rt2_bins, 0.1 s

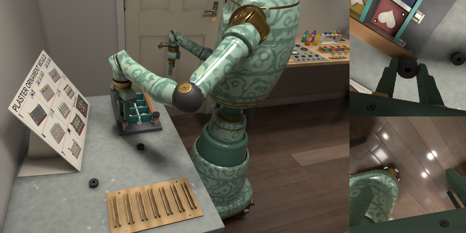R 356 -384 -9, 0 0 -100, 0 -100 0, 110. L 454 305 97, 0 0 -100, -71 70 0, 29. Base. Camera 201 1098 679, 6 -82 -58, -99 -13 8

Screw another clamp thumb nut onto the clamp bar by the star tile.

0 128 128 128 128 128 128 0 128 128 126 128 128 128 254 128 128 128
